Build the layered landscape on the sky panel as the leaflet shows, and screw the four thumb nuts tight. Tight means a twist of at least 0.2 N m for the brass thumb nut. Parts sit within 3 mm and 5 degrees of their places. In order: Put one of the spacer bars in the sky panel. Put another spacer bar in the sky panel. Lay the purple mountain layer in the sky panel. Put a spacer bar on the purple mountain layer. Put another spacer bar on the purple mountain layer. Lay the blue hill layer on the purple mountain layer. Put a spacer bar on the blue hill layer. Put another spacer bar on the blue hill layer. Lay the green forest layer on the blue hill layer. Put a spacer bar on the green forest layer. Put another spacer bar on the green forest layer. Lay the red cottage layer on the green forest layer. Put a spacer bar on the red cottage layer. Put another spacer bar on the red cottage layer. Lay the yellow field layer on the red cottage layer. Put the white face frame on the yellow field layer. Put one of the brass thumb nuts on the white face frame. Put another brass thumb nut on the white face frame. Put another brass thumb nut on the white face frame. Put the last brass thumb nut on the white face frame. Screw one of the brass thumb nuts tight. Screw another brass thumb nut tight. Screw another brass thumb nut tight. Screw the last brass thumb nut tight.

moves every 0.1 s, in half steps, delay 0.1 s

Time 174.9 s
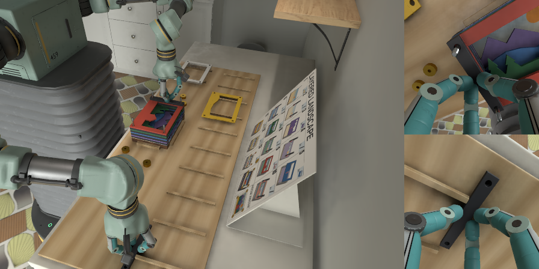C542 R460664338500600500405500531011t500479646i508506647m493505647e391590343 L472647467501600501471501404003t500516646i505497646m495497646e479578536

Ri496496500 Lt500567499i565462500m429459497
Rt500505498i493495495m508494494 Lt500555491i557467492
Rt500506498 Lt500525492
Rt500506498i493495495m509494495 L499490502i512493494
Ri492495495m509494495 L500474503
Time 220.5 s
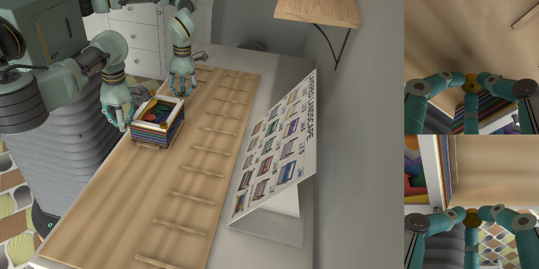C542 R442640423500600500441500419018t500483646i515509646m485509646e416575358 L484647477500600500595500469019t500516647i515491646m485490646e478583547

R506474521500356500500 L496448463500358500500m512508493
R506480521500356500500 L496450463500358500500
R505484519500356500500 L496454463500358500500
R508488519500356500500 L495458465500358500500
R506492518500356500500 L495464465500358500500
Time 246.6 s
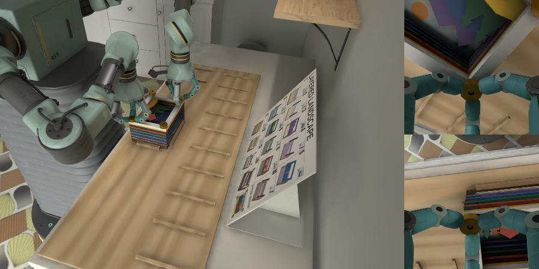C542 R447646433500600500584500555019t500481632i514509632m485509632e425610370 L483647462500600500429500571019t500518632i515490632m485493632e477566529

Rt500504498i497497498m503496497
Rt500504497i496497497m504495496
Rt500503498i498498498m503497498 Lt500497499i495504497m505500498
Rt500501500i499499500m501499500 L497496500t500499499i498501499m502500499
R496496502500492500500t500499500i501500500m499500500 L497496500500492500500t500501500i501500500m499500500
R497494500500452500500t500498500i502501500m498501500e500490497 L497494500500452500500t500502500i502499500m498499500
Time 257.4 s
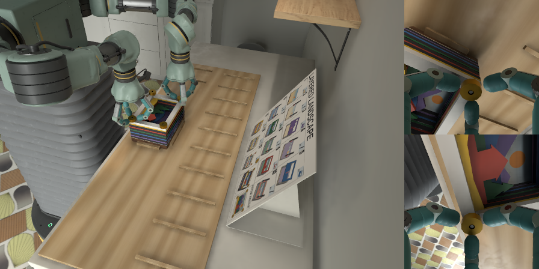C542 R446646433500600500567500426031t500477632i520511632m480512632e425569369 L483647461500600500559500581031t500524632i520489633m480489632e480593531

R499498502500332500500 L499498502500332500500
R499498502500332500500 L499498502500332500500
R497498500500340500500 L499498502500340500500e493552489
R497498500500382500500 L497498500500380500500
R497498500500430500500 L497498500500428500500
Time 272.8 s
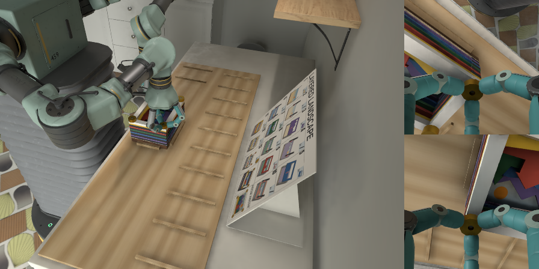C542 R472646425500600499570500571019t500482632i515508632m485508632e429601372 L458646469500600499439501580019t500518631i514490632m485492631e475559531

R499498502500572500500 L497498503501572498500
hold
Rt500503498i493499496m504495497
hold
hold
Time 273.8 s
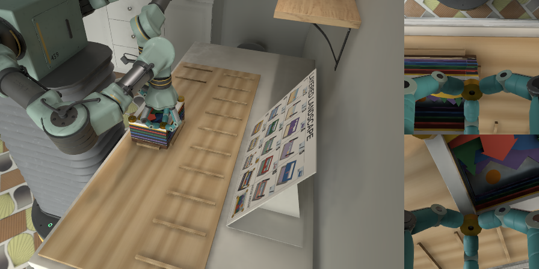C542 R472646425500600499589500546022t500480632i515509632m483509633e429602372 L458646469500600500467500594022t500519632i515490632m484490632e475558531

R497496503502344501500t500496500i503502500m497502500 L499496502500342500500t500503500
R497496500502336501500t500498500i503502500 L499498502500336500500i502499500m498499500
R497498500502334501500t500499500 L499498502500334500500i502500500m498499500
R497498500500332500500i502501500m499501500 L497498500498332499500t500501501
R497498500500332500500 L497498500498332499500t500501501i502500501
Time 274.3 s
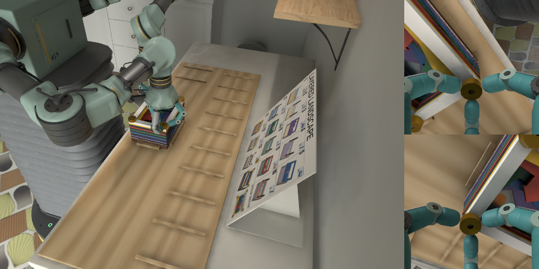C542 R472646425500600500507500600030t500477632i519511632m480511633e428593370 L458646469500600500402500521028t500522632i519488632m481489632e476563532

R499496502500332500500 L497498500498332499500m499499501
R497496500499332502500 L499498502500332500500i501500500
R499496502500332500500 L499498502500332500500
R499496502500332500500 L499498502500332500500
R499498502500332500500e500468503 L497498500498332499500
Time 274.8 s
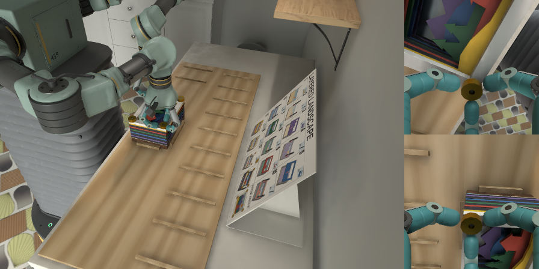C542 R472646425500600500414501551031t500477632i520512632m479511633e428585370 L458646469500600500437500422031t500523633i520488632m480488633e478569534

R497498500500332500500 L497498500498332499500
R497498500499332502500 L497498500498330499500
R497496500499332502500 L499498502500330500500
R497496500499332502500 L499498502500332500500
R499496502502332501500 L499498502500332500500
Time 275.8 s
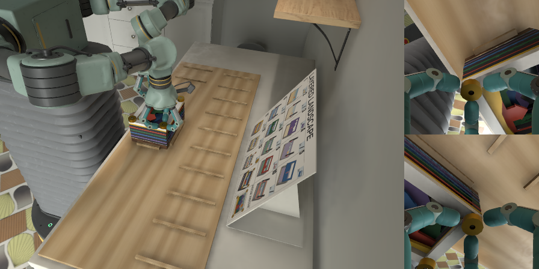C542 R472646425500600500511500401031t500477632i520512632m479511633e428572372 L458646469500600500600500497031t500523633i520488632m480488633e480585536

R499496502499332502500 L497498500500332500500
R497498500499332502500 L499498502500332500500
R498498499499332502500 L497498500500332500500
R497498500500332503500 L497498500500332500500
R497498500502340501500 L497498500500340500500
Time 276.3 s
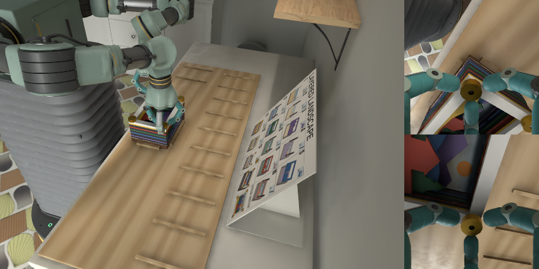C542 R472646425500600499594499465031t500477632i520512632m479511633e428567373 L458646469500600500548500588031t500523633i520488632m480488633e480595535

R499496502502382501500 L497498500500380500500
R497498500500430500500
hold
hold
R499498502500496500500
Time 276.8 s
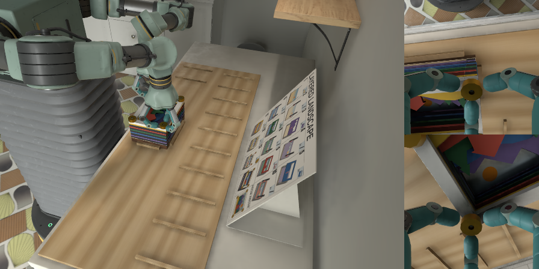C542 R472646425500600500596500527031t500477632i520512632m479511633e428566374 L458646469500600500487500599031t500523633i520488632m480488633e479600534

hold
hold
hold
Rt500505500i497498500m504498499 L499498502t500496500i497502500m504502500
R497498500i496498500m505498499 Lt500495500i496502500
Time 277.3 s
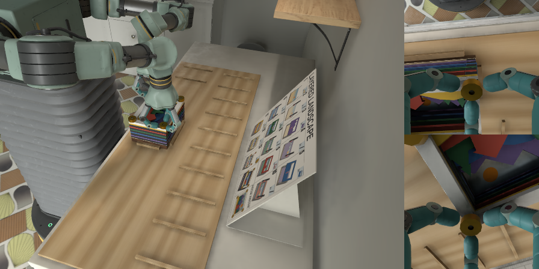C542 R472646425500600500596500528029t500478632i520511632m480511633e428566374 L458646469500600500486500599029t500522633i520489632m480489633e479600534

Rt500505500i496498500m505498500 L499500502t500495500i496502500m505503500
R497498500500508500500t500499500i496498500m504498500 L499500502500506500500t500496500i496502500m505503500
R499498502500550500500i496498500m499500500 L497500500500548500500t500502500i501500500m505503500
R499498502500598500500t500499500i500499500m501500500 L499498502500596500500t500500499i498501499m502501498
R497500500498636499500t500503499i497498498m504497498e504524495 L497498500501636498500t500497497i494504496m505503495
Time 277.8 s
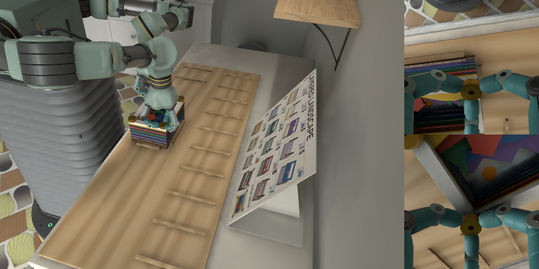C542 R472646425500600500600500509023t500480633i516508633m483510633e428566374 L458646469500600500504500600022t500520633i517490633m485492633e479598535

R497498500498656499500t500506497i494497495m508495495 L497498500500656500500t500494496i491505494m508503494
R496498499500664497500t500507496i492496494m509493493 L496498502500664500500t500494497i491506494m509503495
R496498502500668497500m508493494 L496496502500668500500t500495498i492506495
R496498502500668497500i493496496 L496496502500668500500
R496496502501668498500 L496496502500668500500
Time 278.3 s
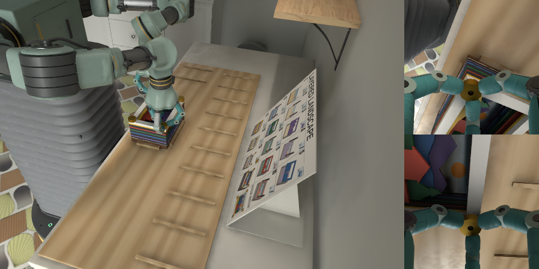C542 R472646425500600499557499418019t500482632i514508631m485510632e428571372 L458646469500600500589500545019t500517632i516490632m485493632e480588535

R497496503501668498500 L497496503500668500500m509502495
R497498503501668498500 L497496503500668500500
R497498503500668500500 L497498503500668500500
R497498503498668499500 L497498503500668500500
R497498503498670499500e506538499 L500498503500668500500
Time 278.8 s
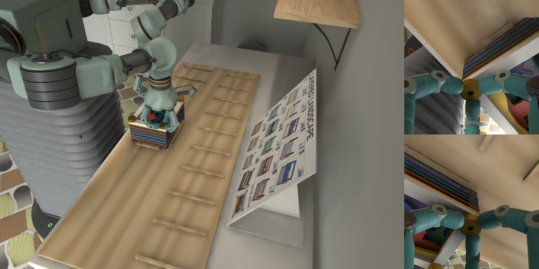C542 R472646425500600500453500412019t500482632i515508631m485510632e428576371 L458647469500600500580500441019t500517632i516490632m485493632e479579535

R499498504498668499500 L500496503500668500500
R499498504500668497500 L500496503500668500500
R499498504500668497500 L500498503500668500500i493507495m510501495
R499498504500668497500 L500498503500668500500
R499498504500668500500 L502498501500668500500
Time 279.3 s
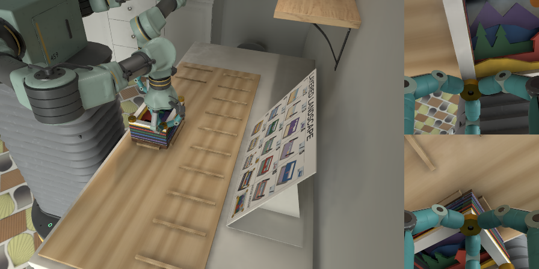C542 R471646425500600499400501503019t500482632i515508631m486510632e428583370 L457647469500600500483500401019t500517632i516491632m485493632e478571534

R500498503500668500500 L502496501500668500500
R500498503500670500500 L502496501500668500500
R500498503498670499500 L502498501500668500500
R500498503498668499500e503548505 L500498500500670500500
R500498503498668499500 L500498500500670500500
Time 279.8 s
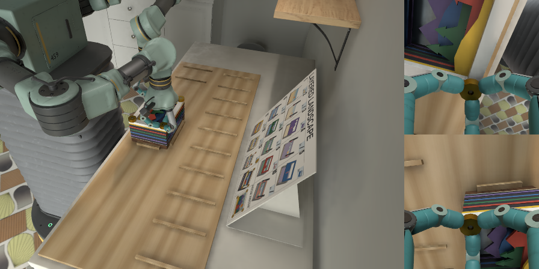C542 R471646425500600499458500591019t500482632i515508631m486510632e428590370 L458647470500600500404500471019t500517632i516491632m486492632e477565533

R499498502500668497500 L500498500500670500500
R499498502500668497500 L498498499500668500500
R499498502501668498500 L498498499500668500500
R499498502500668500500 L498498499500668500500
R497498500500660500500 L498498499500660500500
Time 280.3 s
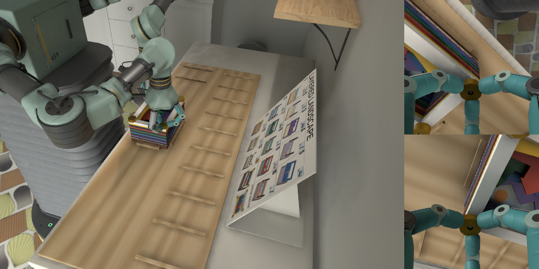C542 R472647425501600500562500578019t500481632i514507631m485510632e428599371 L458647469500600500431500573019t500517632i516491632m486492632e475560531

R497498500500620500500 L496498499500620500500
R497498500500572500500 L496498499500572500500
hold
Rt500504498i496499498m505495496
hold
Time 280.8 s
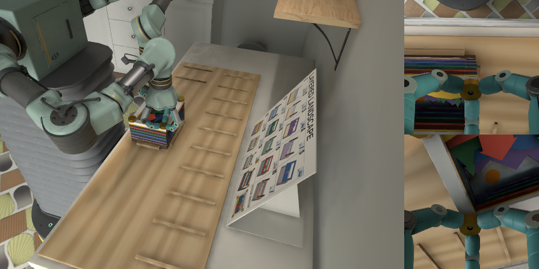C542 R472647425500600500593500536019t500481632i514508631m485510632e429603372 L458647469500600500477500597019t500518632i516491632m486492632e474558531

hold
Rm505494496
Rt500502499i497499499m503496498 L497496500t500497498i495504496m505501497
R497496500t500501500i499500500m501499500 Lt500499500i499501500m501500500
R497496500500482500500t500499500i501500500m499501500 L497494500500480500500t500501500i501499500m499499500
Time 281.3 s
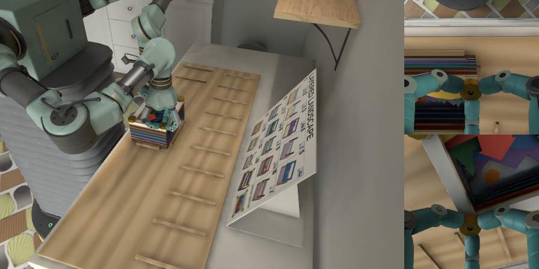C542 R472647425500600500593500536020t500481632i514508632m485510632e429603372 L458647469500600500478500597020t500518632i517491632m485492632e474557531

R497496500500436500500t500497500i502501500m498501500 L497494500500436500500t500503500i502499500m498499500
R497496500500390500500t500496500i503502500m497502500 L497496500500388500500t500504500i503499500m497498500
R497496500500356500500i503501500 L497496500500356500500t500503500i503498500
R497496500500340500500i503501500m498501500 L497498500500340500500t500502500i502499500m497498500
R497496500500336500500i503501500m498500500e499464494 L497498500500334500500
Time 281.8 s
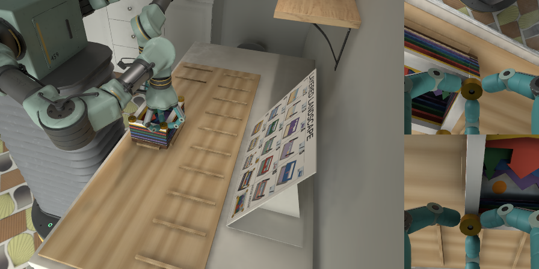C542 R472646425500600499552500585028t500477632i518510632m482512633e429598371 L458646469500600500423500564028t500522632i520489633m482490633e475560532

R499496502502334501500 L499498502500332500500t500501500m498498500
R499498502502332501500 L499498502500332500500
R499498502499332502500 L499498502500332500500i500499500
R497498500500332500500i500501501 L499498502500332500500
R497496500500332500500 L499498502500332500500
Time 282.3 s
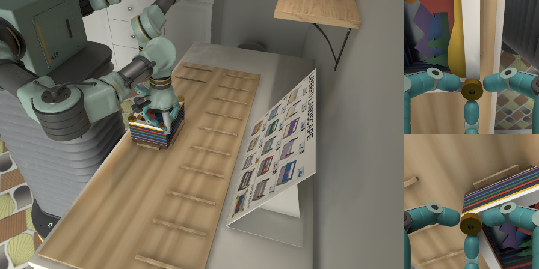C542 R472646425500600499448501585030t500477632i520511632m480512633e428590370 L458646469500600500408500460031t500523632i520488633m480488633e477565533

R497496500500332500500 L497498500500332500500
R498496499500332500500 L497498500500332500500
R498498499500332500500 L497498500498332499500
R497498500499332502500 L497498500500332500500
R499498502499332502500 L497498503500332500500
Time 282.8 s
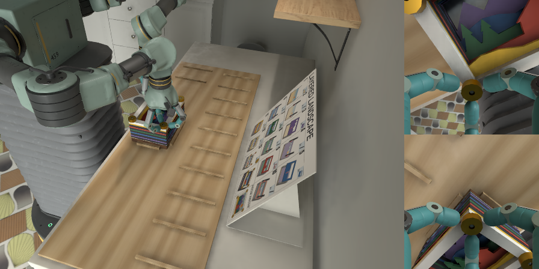C542 R472646425500600500400500491031t500477632i520512633m480512633e428582370 L458646469500600500494500400031t500523632i520488633m480488633e478572535

R499496502499332502500 L497498503500332500500
R499496502502332501500 L497498503500332500500
R497496500502332501500 L497498500500332500500
R497496500502332501500 L497498500500332500500
R497498500500332500500 L497498500500330500500
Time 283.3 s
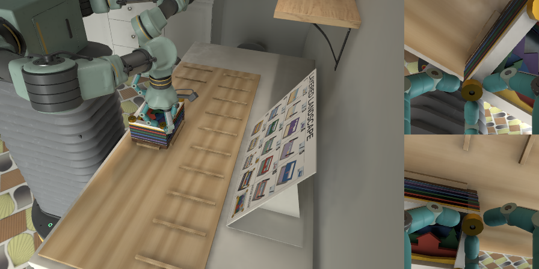C542 R472646425500600500463500407031t500477632i520512633m480512633e428575371 L458646469500600499587500450031t500523632i520488633m480488633e479580536

R499498502500332500500 L497498500500330500500
R499498502500332500500 L497498500500332500500
R497496500499332502500 L499498502500332500500
R497496500499332502500 L499498502500332500500
R497496500499332502500 L499498502500332500500
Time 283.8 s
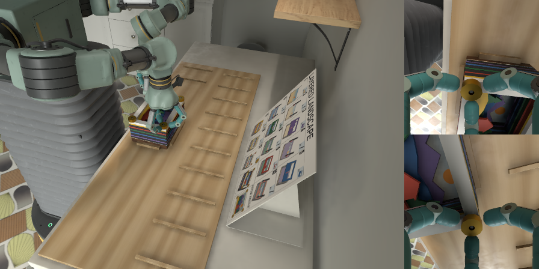C542 R472646425500600499567499425031t500477632i520512633m480512633e428570373 L458646469500600500583500555031t500523632i520488633m480488633e480589536

R497498500502332501500 L497498500500332500500
R499498502502332501500 L497498500500332500500
R500498500502350501500 L497498500500350500500
R499498502500396500500 L497498500500396500500
R497498500500442500500 L497498500500442500500
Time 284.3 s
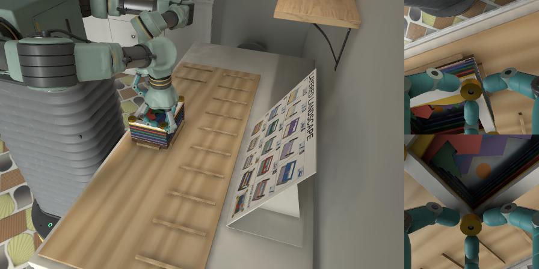C542 R472646425500600500598500518031t500477632i520512633m480512633e428566374 L458646469500600500496500600031t500523632i520488633m480488633e479599535

hold
hold
hold
hold
Rt500505501i495497500m504497500 L499500502t500495501i496503500m504503500
hold
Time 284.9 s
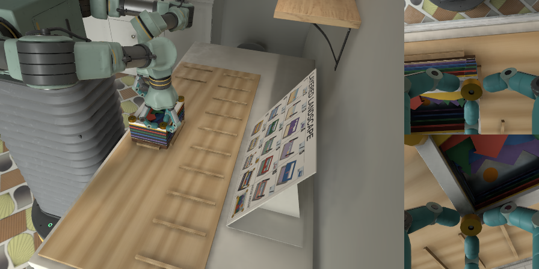C542 R472646425500600500596500528030t500477632i520512633m480512633e428566374 L458646469500600500486500599031t500523632i520488633m480488633e479599534

R497500500t500505500i495497500m504497500 Lt500496500i496503500m505503500
R497500500500508500500t500504500i495497500m501500500 L499498502500508500500t500496500i495502500m505502500
R499500502500550500500t500499499i499499499m501499499 L497498500500550500500t500501500i499500500m502501500
R499500502498598499500t500501498i496497497m505497497 L497498500500598500500t500499498i497502497m503502497
R499500502498636499500t500504497i493496495m508495495 L497500500500636500500t500497497i493504495m507503495
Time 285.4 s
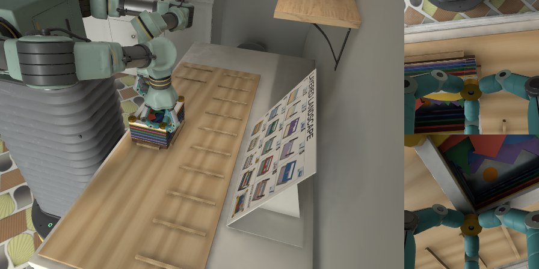C542 R472646425500600500599500517022t500481633i515509633m483510633e428566374 L458646469500600500497500600021t500519633i516490633m484492634e479598535

R497498500498656499500e504528495 L497498500500656500500
R497498500500664500500t500505497 L499498502500664500500t500496498
R497498500501668498500t500505497i492498495m507495495 L499496502500666500500i493505496m508503496
R497498500501668498500t500506497i491497495m508494495 L499496502500668500500t500495497i492505495m509503495
R497496500500668497500 L499496502500668500500
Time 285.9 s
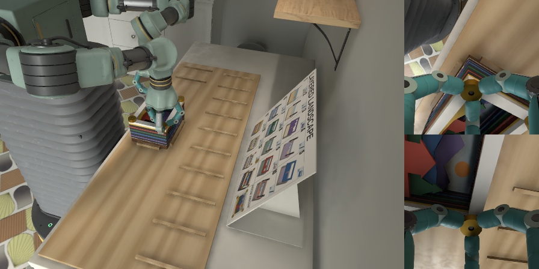C542 R472647425500600500566500425019t500482632i515507632m484509632e428571372 L458647469500600500584500555019t500517632i515490632m484493632e480588535

R497496500498668499500 L499498502500668500500
R496498502498668499500i491497494 L499496502500668500500
R497498503500668500500 L499496502500668500500t500496498
R497498503501668498500 L499496502500668500500
R497498503501670498500 L499498502500668500500
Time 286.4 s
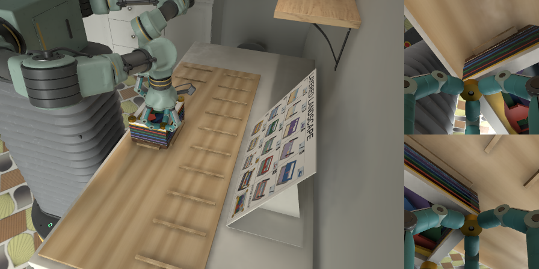C542 R472647425500600499463500407019t500482632i515508632m485509632e428576371 L458647469500600500587500450019t500517632i515490632m484492632e479579535

R497498503498670499500 L499498502498668499500
R497498503498668499500 L499498502498668499500
R497498503498668499500 L499498502500668500500
R497498503498668499500e504542501 L499498502500668500500
R497498503501668498500 L499498502500668500500
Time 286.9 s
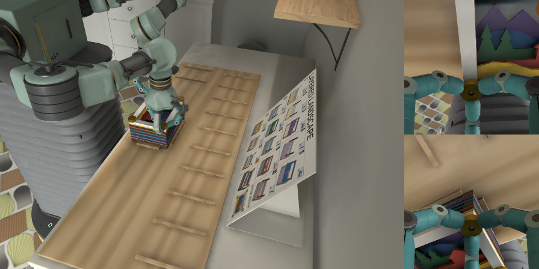C542 R472647425500600499400500492019t500482632i515508632m485509632e428582370 L458647469500600500494500400019t500517632i515490632m484492632e478571534

R497498503501668498500 L500498500500670500500
R497498503501668498500 L500496500500670500500
R499498504498668499500t500505497i490497494m507493495 L500498500500670500500
R499498504498668499500 L500498500500668500500
R500498503498668499500 L500498500500668500500
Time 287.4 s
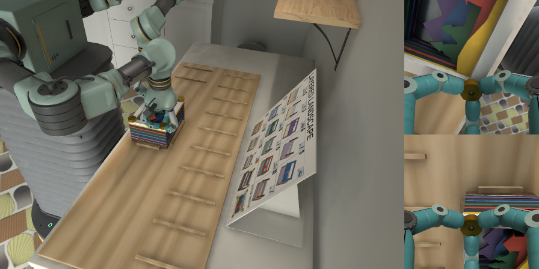C542 R471647425500600500448500586019t500482632i515508632m484509632e428590370 L458647469500600500408500461019t500517632i515490632m484493632e476565533

R500498503500668500500 L500498500500668500500
R500498503500668500500e504552511 L500498500500668500500
R499498502501668498500 L500498500500668500500
R499498502498668499500 L497498500500668500500
R499498502498660499500 L497498500500660500500
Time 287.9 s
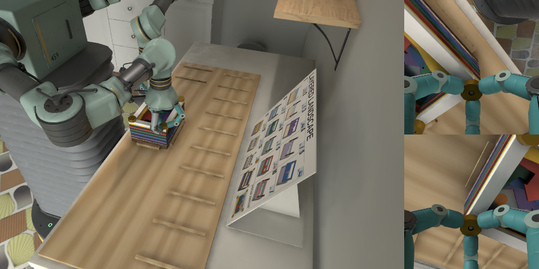C542 R472647425500600500553500585019t500482632i514508632m484508632e428599371 L458647469500600500424500564019t500518632i515491632m484493632e475560531

R499498502500620500500 L497498500500620500500
R499498502500572500500 L497498500500572500500
hold
Rt500504498i494499497m505496497
Li492506494m509502495
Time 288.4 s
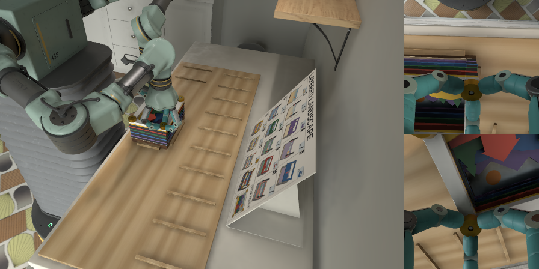C542 R472647425500600500593500537019t500481632i514508632m484508632e429603372 L458647469500600500476500597019t500518632i515491632m484493632e474558531

hold
Rt500503499i495499498m504497498 Lt500497498i494504496m507501497
R497496500t500501499i498500499m502499499 L497496500t500499499i498501499m502501499
R497496500500492500500t500499500i501500500m499500500 L497494500500492500500t500501500i500499500m499500500
R497494500500452500500t500498500i502501500m498501500 L497494500500452500500t500502500i502499500m498499500
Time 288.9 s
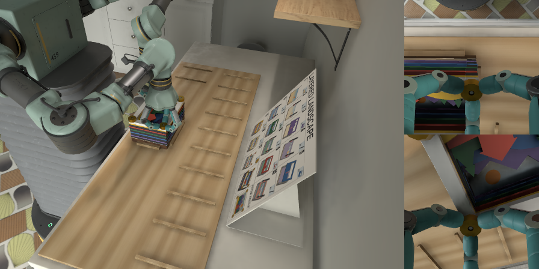C542 R472647425500600499593500537021t500480632i515508632m483509633e429603372 L458647469500600500477500597021t500519632i516490632m483492632e474558531

R497496500500404500500t500497500i503502500m497501500 L499494502500404500500t500503500i503498500m497498500
R497496500500364500500t500496500i503502500m497502500 L499496502500364500500t500504500i503498500
R497496500500344500500t500498500i503502500 L497498503500344500500
R499496502500336500500i503502500 L496498502500336500500m498498500
R499496502502334501500m500501500 L497498500500332500500i501500500m499498500
